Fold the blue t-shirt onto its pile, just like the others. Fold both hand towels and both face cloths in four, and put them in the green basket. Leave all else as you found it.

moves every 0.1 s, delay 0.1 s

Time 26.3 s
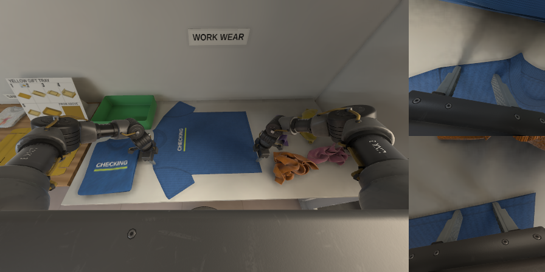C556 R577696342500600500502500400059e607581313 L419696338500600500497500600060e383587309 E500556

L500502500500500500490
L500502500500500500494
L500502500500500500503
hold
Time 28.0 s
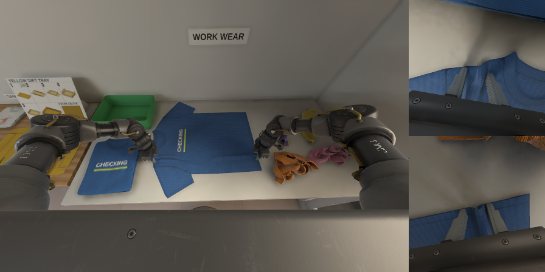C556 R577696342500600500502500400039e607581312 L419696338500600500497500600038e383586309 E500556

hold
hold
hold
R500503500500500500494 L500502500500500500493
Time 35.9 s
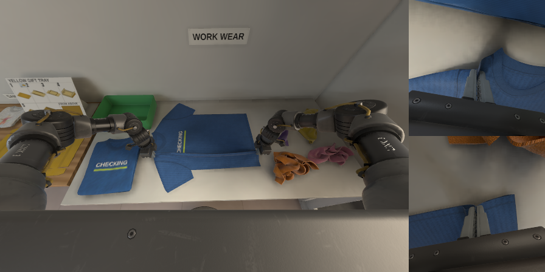C556 R577688344500600500502500400003e609575313 L419688340500600500497500600004e381581310 E500556

R500487504 L500487503
R500491502 L500490502
R500495500 L500495500
hold
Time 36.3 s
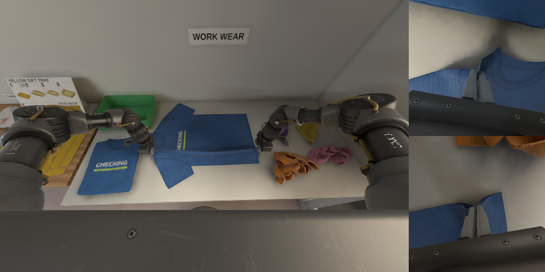C556 R577683345500600500502500400003e610571314 L419683341500600500497500600004e380578310 E500556

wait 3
R500500500
L500500500
hold
hold
R500496502 L500495502
R500490505 L500490505
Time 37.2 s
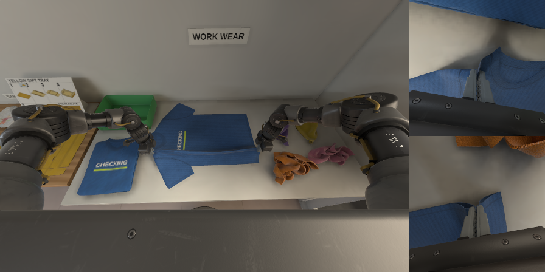C556 R577683345500600500502500400003e610571314 L419683341500600500497500600004e380578310 E500556

R500484508 L499484508
R500480510 L499481510
R499478511 L500478511
R499477511 L500477511e502483506
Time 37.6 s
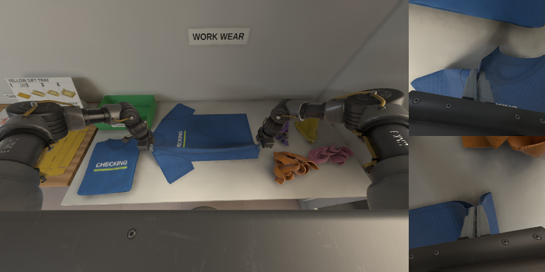C556 R577676349500600500502500400003e610566315 L419676345500600500497500600004e379573312 E500556

R500477511 L500478511
R500478512 L500478511
R500478511 L500478511
R499478511 L499478511
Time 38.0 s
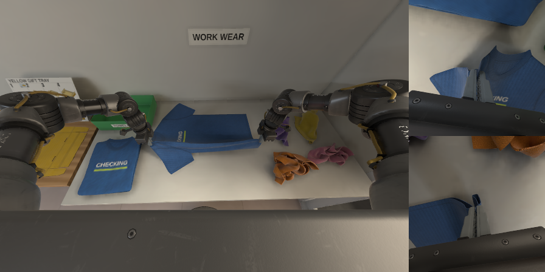C556 R577667354500600500502500400003e609561316 L419667350500600500497500600004e380567314 E500556

R499478511 L499477511
R499478511 L500478511
R500477511 L500478512
R500478511 L500478511
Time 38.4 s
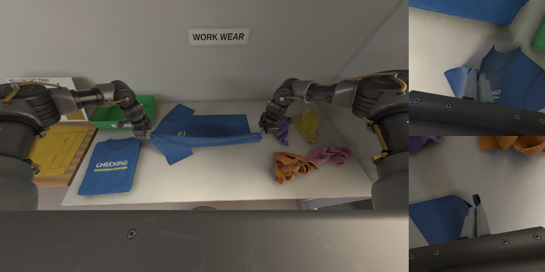C556 R577657358500600500502500400003e608555317 L419657355500600500497500600004e381562315 E500556

R500478511 L500477511
R499478511e494484504 L500478511e506479506
R500478511 L500478511e507476506
R500478511 L500477511e506479505
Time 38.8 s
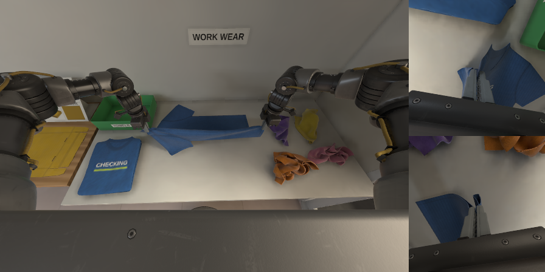C556 R577648363500600500502500400003e606549318 L419648359500600500497500600004e383554317 E500556

R500477511 L500478511e506480505
R499478511 L500478511e507480504
R499477512 L499477511e507480503
R500479510 L499479510
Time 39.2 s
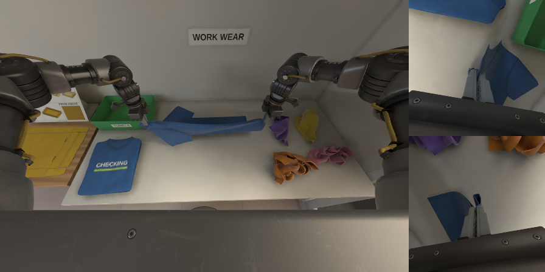C556 R576639368500600500502500400003e604544320 L419639364500600500497500600004e386546319 E500556

R500481509 L500482509
R500487506 L500487506e506487502
R500493503 L500492504e503492501
Le502498501
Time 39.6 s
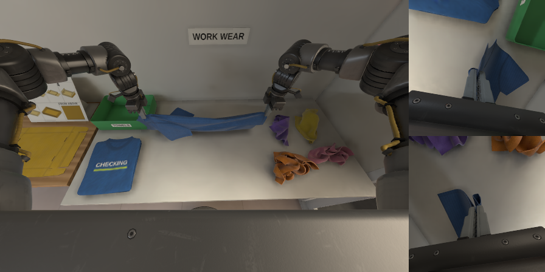C556 R576632371500600500502500400003e602540320 L419632367500600500497500600004e388541319 E500556

hold
hold
hold
hold
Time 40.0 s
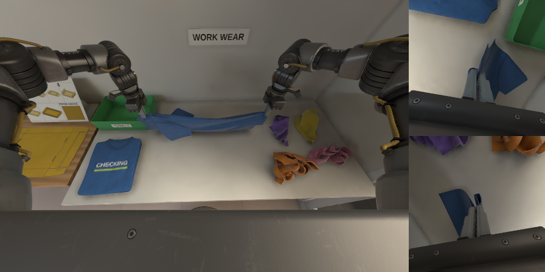C556 R576632371500600500502500400003e602541320 L419632368500600500497500600004e388541319 E500556

hold
hold
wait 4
R501504499 L499504498
R502509498 L499509497
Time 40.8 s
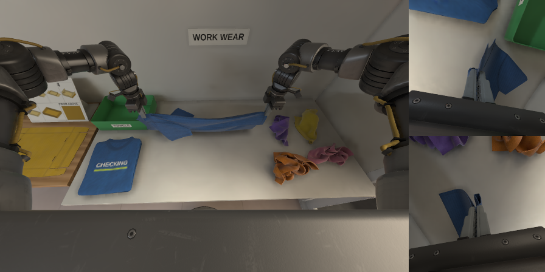C556 R576632371500600500502500400003e602541320 L419632368500600500497500600004e388542319 E500556

R502515496 L498515495
R502518494 L497518494
R502519492 L498519493
R502518491 L499518491
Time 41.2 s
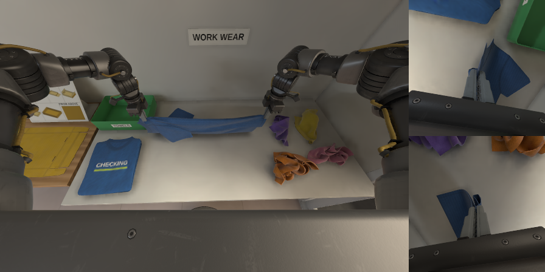C556 R577639369500600500502500400003e603545320 L418639366500600500497500600004e386546319 E500556

R501517489 L500516489
R501515488 L500515488
R500514486 L500515486
R500514484 L500514484
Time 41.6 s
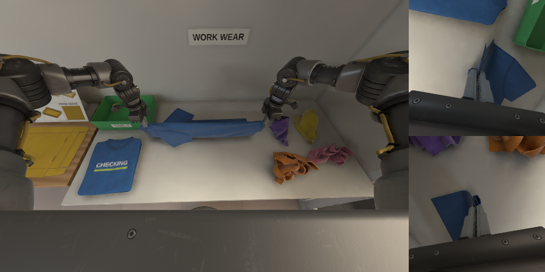C556 R578646365500600500502500400003e607550318 L418646361500600500497500600004e384551317 E500556

R501513483 L500513483e493503497
R501513482 L500512482e492504495
R500513481 L500512481
R501512481 L501512481
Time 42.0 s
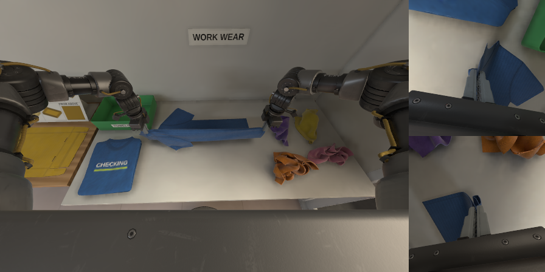C556 R578651358500600500502500400003e611553316 L418651354500600500497500600004e380553315 E500556

R500512482e508503494 L500512482
R500513482 L500513483
R500512483501500500500 L500513483501500500500
R501513484502499500500 L500514483502500500500
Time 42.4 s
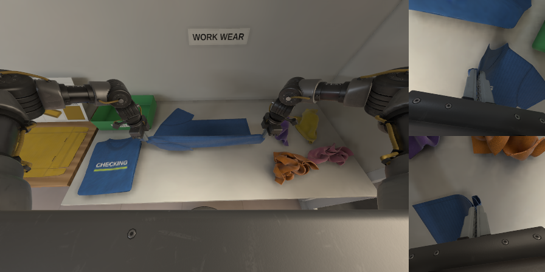C556 R578657351500600500502500400003e614555313 L418657347500600500497500600004e377556313 E500556

R501513484503500501500 L500513484503500500500
R501513483504500501500 L500513484504500500500
R501513484504500500500 L501513484504500500500
R501513484503500500500 L501513484503500500500
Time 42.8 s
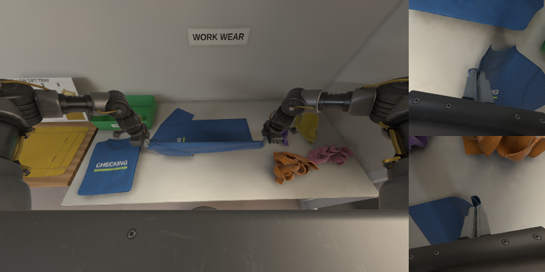C556 R578662344500600505502505400003e619559310 L418663340500600505497495600004e373561310 E500556

R500513484503500500500 L500513484503500500500
R500513484503500500500 L500513485503500500500
R500514484503500500500 L500513484503500500500
R501513485504500500500 L500513484504500500500e496507495
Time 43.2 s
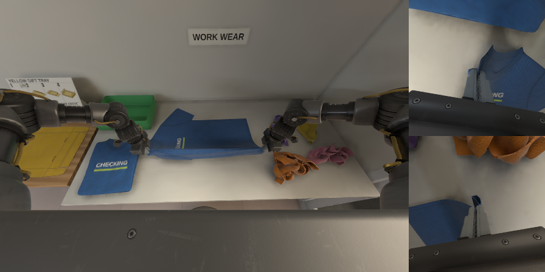C556 R578668337500600509502509400003e622563306 L418668333500600509497491600004e371565307 E500556

R501513484504499500500 L500513483504500500500e497508495
R501513484503499500500 L500513484504500500500e496512493
R501513485503500500500 L500513485503500500500
R501513485504500500500 L500513485503500500500
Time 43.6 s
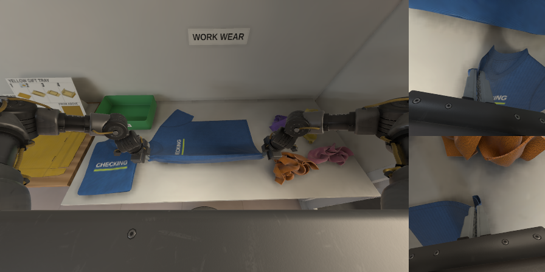C556 R578674331500599514503514401003e625567303 L418674327500599514497486599004e369569305 E500556

R500513485505500500500 L500513485504500500500
R500513484505500500500 L501513484506500500500
R501513484506500500500e507511489 L501513484507500500500
R501513485507500501500e508511487 L500512485507500500500
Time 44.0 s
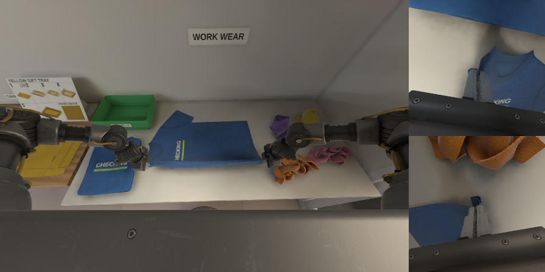C556 R579679324500598520503520402003e628572299 L419679320500598521497479598004e367575301 E500556

R500513485507500501500 L500513485507501500500
R500513486507500500500 L500513486507501500500
R500513485507500500500 L501513485507500500500
R500512485508500501500e511519476 L501512485507500500500
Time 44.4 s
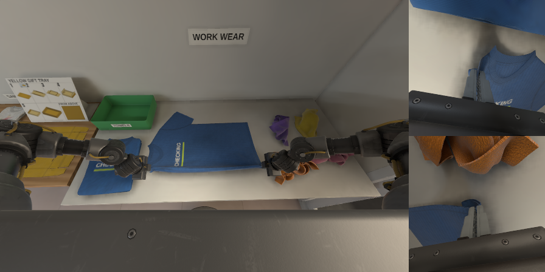C556 R579685318500595530502530405003e631578293 L419685314499595530498470595004e364582295 E500556

R501511485508500501500e513519472 L501512485508500500500
R501512485508500500500e510520473 L501512485508500500500
R501512484508499500500e507519476 L500511484508500500500e491521472
R500511485507499500500e506519475 L500511485507500500500e492524469
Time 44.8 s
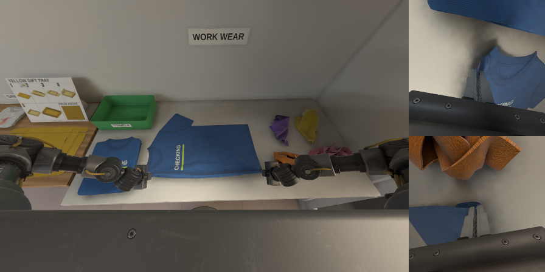C556 R579690312499592540502540408003e635587282 L419690308499592540498460592004e361590286 E500556

R500508488506500500500e505517477 L500508488506500500500e495521474
R501506491505500500500e503514482 L500506492505500500500e499516482
R501503496e501508490 L500503496
hold
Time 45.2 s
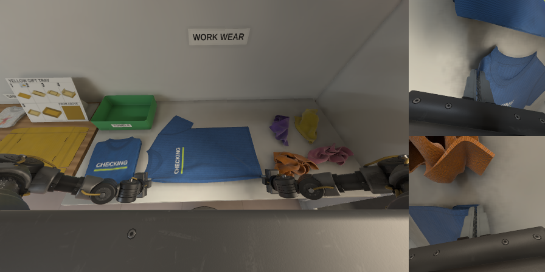C556 R579693307499589546503546411003e636592275 L419694303499589546498454589004e360596278 E500556

hold
hold
L500500500501500500500
hold
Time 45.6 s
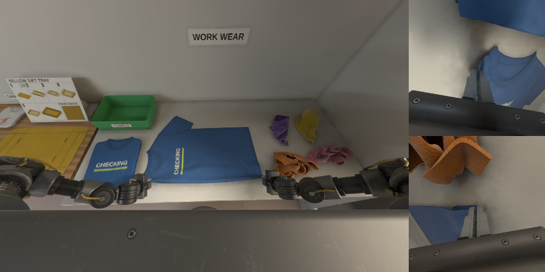C556 R579693307499588547503547412003e636592275 L419694303499589546498453588004e360597278 E500556

hold
R500500500
R500500500500500500510 L500500501500500500510
R500500500500500500506 L500499501500500500505
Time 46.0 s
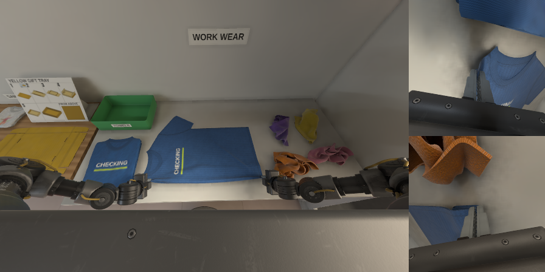C556 R579694307499589546503546412003e636592275 L419694303499588547498453588004e360597278 E500556

Le498501495
hold
R500500499501500500497
hold
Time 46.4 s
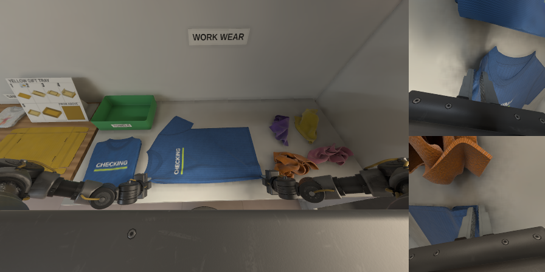C556 R579694307499588547503547412004e636592275 L419694303499588547498453588014e359597277 E500556

R500500500500500500505 L500500500500500500494
hold
hold
hold
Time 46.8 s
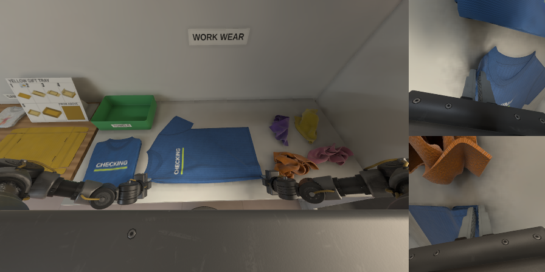C556 R579694307499588547503547412008e636592275 L419694303499588547498453588007e359597277 E500556

hold
hold
L500500500500500500505
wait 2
L500500500500500500497
hold
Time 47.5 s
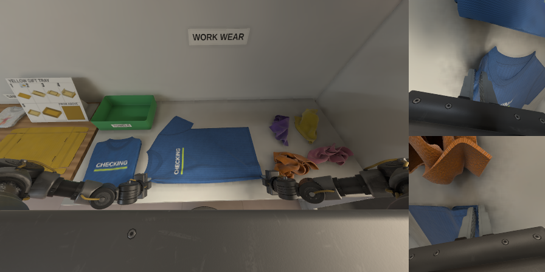C556 R579694307499588547503547412008e636592275 L419694303499588547498453588008e359597277 E500556

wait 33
R500500500500500500508 L500500499500500500508
R500499500
R500499500500500500516 L500499500500500500516
R500498500 L500498500
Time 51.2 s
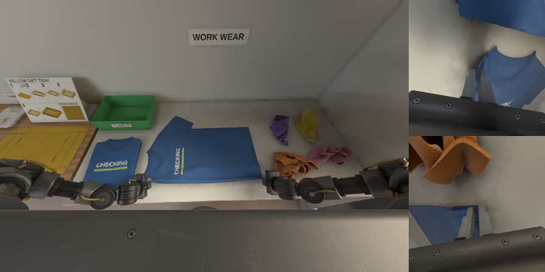C556 R579693307499588547503547412023e636592275 L419694303499588547498453588016e359597276 E500556

R500498499500501500506 L500498500500500500507
R500497499 L500497499
R501496498499500500503 L499495498499500500503
R502492496 L498492496498500500500
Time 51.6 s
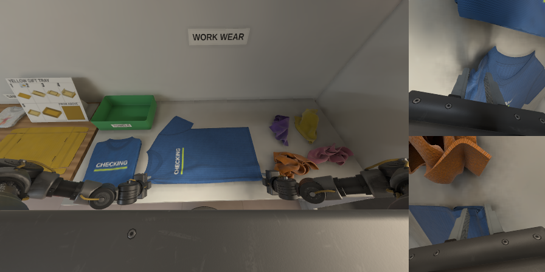C556 R579692307499588547502547412033e637591275 L419692303499588547498453588033e359596276 E500556

R502488495498500500504 L498489494498500500504
R502485495497500500500 L498485495497500500500
R501483497496500500504 L500483497496500499504
R500483500494500500500 L500483501494500499500e498479517
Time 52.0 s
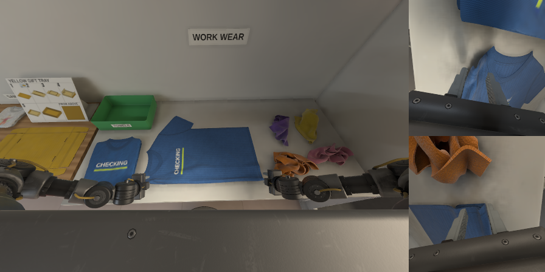C556 R580687305499590544502544410041e639586274 L418687301499590544498456590041e356591276 E500556

R499484504492500500500 L500484503492500500500e504478528
R500482507490500500504 L498482507491500500504e509476533
R500478511489500500500 L497478510489500500500
R500476511490500499500 L496476511489500501500
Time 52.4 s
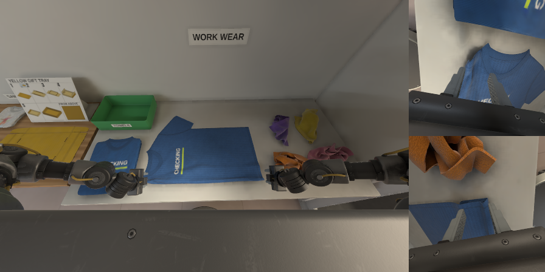C556 R580679307498594533502533406045e638578282 L418680303500594534498466594045e358581288 E500556

R501484507493500499500 L497484507
hold
hold
hold
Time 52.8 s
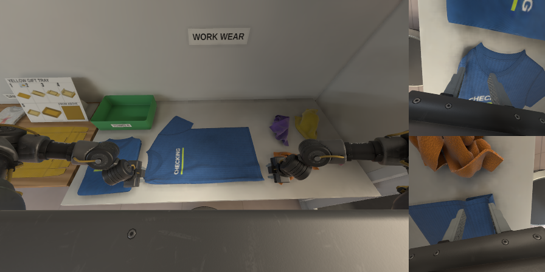C556 R580674309499597526503526403045e636574287 L417674305499596526498474596045e360577293 E500556

hold
hold
hold
L500500501
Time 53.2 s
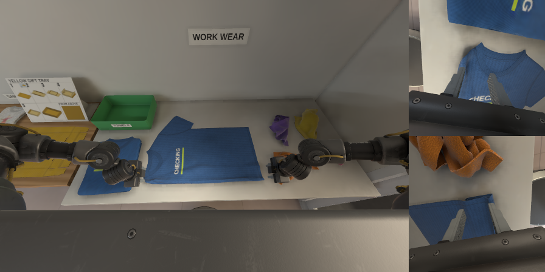C556 R580674309499597526503526403045e636574287 L417674305499596526498474596045e361577293 E500556

hold
L500500500
hold
hold
R499499505 L500499505499500500500
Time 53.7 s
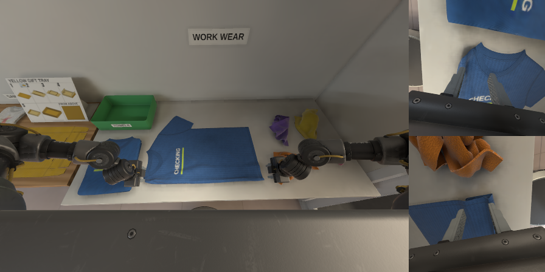C556 R580674309499597526503526403045e636574287 L417674305499596526498474596045e361577293 E500556

R499498512498500500504e493494512 L500498512498500500504
R498497522496500500500 L500497522496500500500
R497496531495500500507 L499496530495500500507
R496496535495500499500 L499496535494500500500
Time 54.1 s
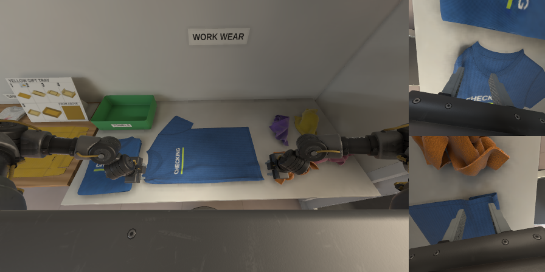C556 R579673316499597522503522403052e633571294 L417673312499597523498477597052e363573297 E500556

R496496535495500499503 L499497535494500500503
R496497534494500500500 L499497535495500500500
R497498534494500500503 L499498534495500500503e513491515
R496499534495500500500 L499498534495500500500e515491516
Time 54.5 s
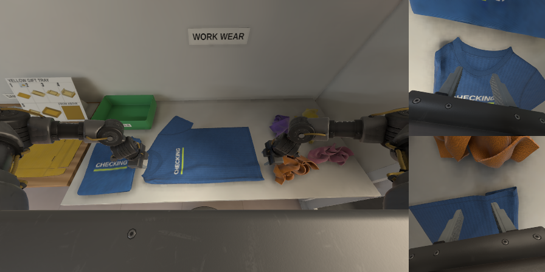C556 R578672330499599514503514401058e625569302 L417672326500599515498485599058e367570303 E500556

R496499534495500499500 L499499534495500500500
R497500532495500500500 L499500533495500500500
R496499533495500500500 L499500533495500500500
R496502532e475498519 L500502531496500500500
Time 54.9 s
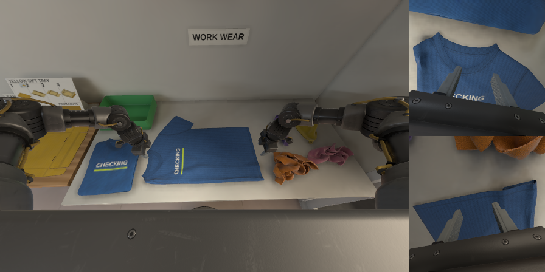C556 R576672344499600506503506400058e616569310 L417672340500600507498493600058e375569309 E500556

R496506532498500499500e473500518 L500505532498500500503
R497510531498500499500 L500510532499500500500
R496514531498500500500 L500514532498500500500
R496518531499500500500 L501519531
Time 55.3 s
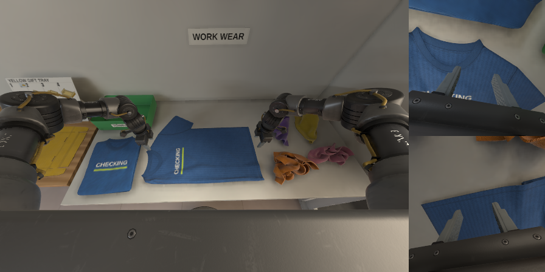C556 R574675358500600502503502400058e604570318 L417675354500600503498497600061e385571316 E500556

R496521531499501500500 L501520530499500500500
R497519526499500500500 L501518527499500500500
R498514520499500500500 L500515520
R499508512 L500509512
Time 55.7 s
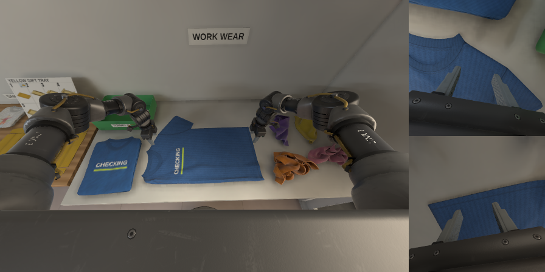C556 R573682369499600500503500400058e588578321 L417682365500600500498500600061e398577320 E500556

R499503505
hold
hold
hold
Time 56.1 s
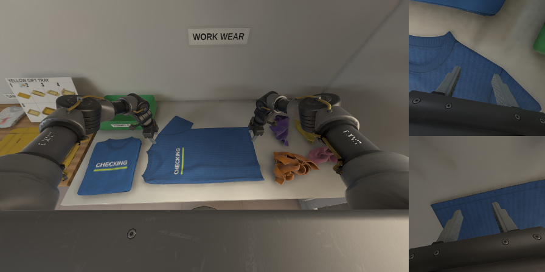C556 R573684371500600500503500400058e585579322 L417684368500600500498500600061e400578321 E500556

hold
R500504501 L499504499
R501508501 L498508498
R501512501 L498513496
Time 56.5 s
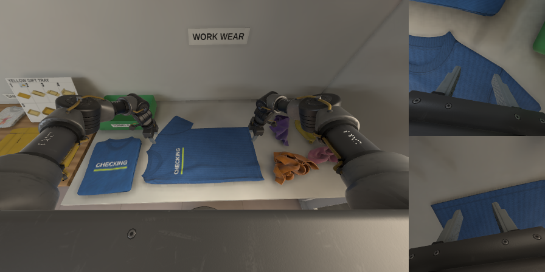C556 R573685371500600500503500400058e584580322 L417685367500600500498500600061e400580320 E500556

R501514503 L498515497
R500515502 L498515496
R500514502 L498513498
R501511501 L499511498
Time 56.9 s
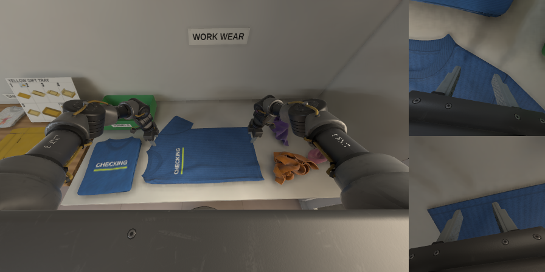C556 R573691372499600500503500400058e577586321 L416691366500600500498500600061e402584319 E500556

R500509500 L500509499
R501507500 L500507500
R499507500 L500507500
R500505500 L500506500
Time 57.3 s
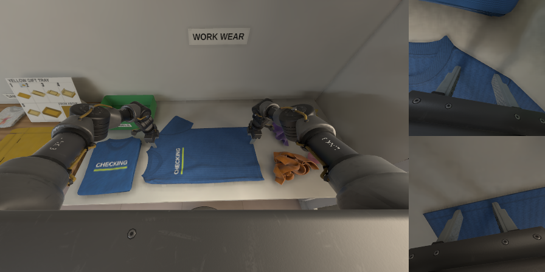C556 R573695372499600500503500400058e573590320 L416695366500600500498500600061e405587319 E500556

R500504500 L500505500
R500503500 L501503500500500500497
R500503500 L500503500500500500496
L500503500500500500509
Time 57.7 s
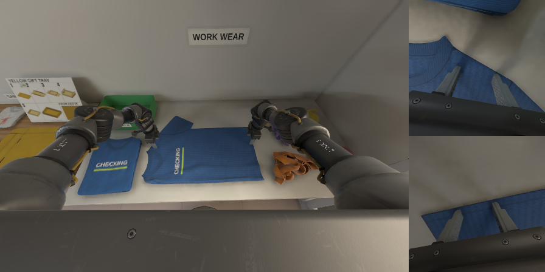C556 R573696373500600500503500400058e571592320 L416696366500600500498500600058e406588319 E500556

hold
hold
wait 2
R500502500500500500496 L500503500500499500494
hold
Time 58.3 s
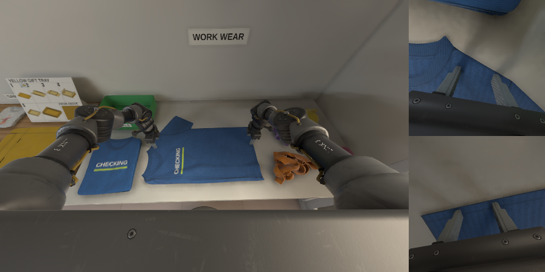C556 R573696373500600500503500400058e571592320 L416696366500600500498500600060e406588319 E500556

hold
hold
R500502500500500500494 L500503500500500500495
hold
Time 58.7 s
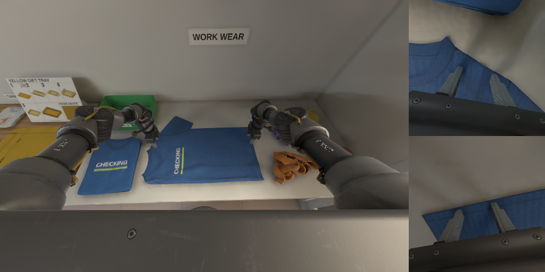C556 R573696373500600500503500400049e571592320 L416696366500600500497500600049e406588319 E500556

R500503500
hold
R500502500500500500495 L500503501500500500495
hold
